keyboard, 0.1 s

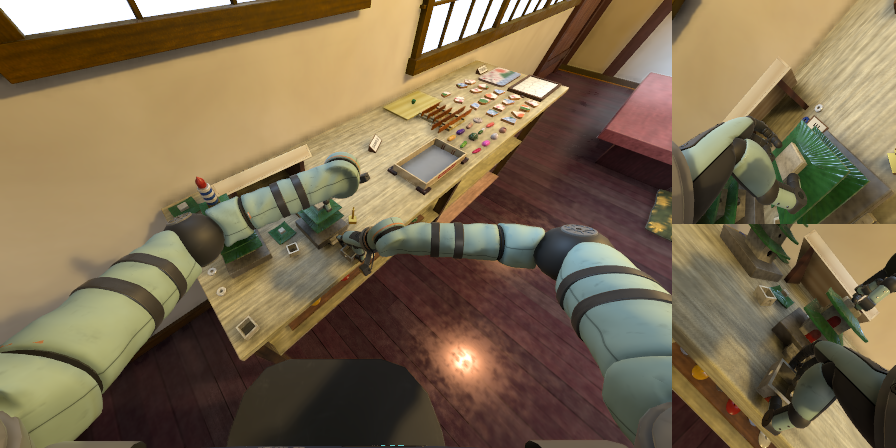R 42 586 328, 0 100 0, -70 0 72, 23, tips 13 15 90, 13 65 91, 5 37 59. L -48 477 428, -1 100 1, 67 1 -74, 26, tips 13 -13 90, 13 -65 92, 5 -37 57. Base. Head 0 46. Camera 595, 0 80 60, 100 0 0

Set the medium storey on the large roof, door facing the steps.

R> r6 x15 L> a7 r17 w7
